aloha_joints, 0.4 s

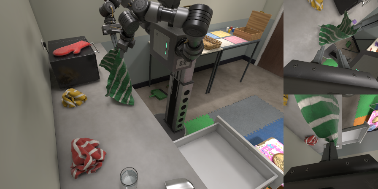R joints 137 11 -111 92 -35 44 -72, 489 54 1331, -1 50 -87, -100 -1 0, 2. L joints 146 37 -122 100 -52 55 -55, 489 196 1341, 0 -47 -88, -70 -63 33, 40. Torso joints 807. Camera 766 1016 1739, -33 -70 -63, -90 43 0
[2.550, 0.648, -2.132, 1.747, -0.914, 0.956, -0.968, 0.36, 2.396, 0.186, -1.943, 1.607, -0.609, 0.777, -1.252, 0.02, 0.807]

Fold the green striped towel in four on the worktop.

[2.550, 0.648, -2.132, 1.747, -0.914, 0.956, -0.968, 0.36, 2.397, 0.187, -1.943, 1.608, -0.609, 0.775, -1.251, 0.00, 0.807]
